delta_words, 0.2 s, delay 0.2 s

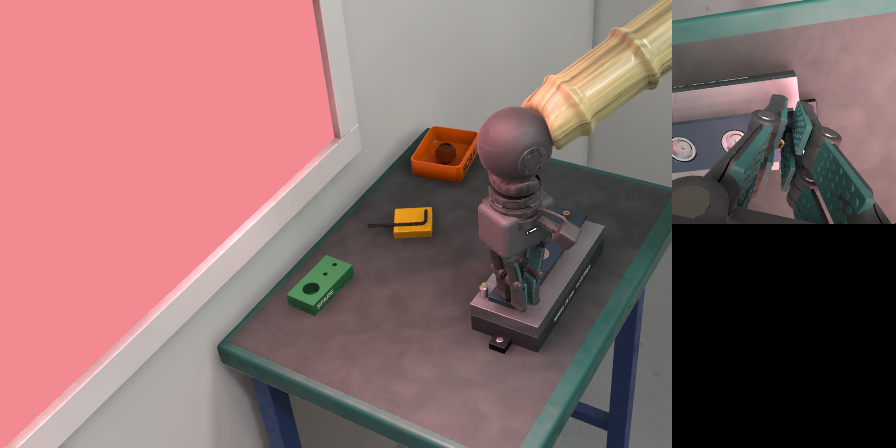R 126 855 892, 0 100 0, -85 0 -52, 8. Camera 1746, -8 62 78, 99 13 0

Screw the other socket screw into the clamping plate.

R left 11 near 2 cw 45 open 10
